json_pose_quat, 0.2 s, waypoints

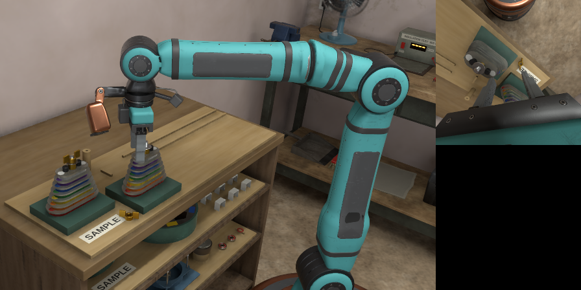R 427 403 176, 0 0 -100, -85 53 0, 56. Camera -362 1136 772, 53 -71 -47, -76 -64 10
{"arm": {"position": [0.427, 0.403, 0.176], "rotation": [0.002, 0.482, -0.876, 0.001], "gripper": 0.056}}

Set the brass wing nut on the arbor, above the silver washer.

{"arm": {"position": [0.419, 0.416, 0.155], "rotation": [0.002, 0.627, -0.779, 0.002]}}
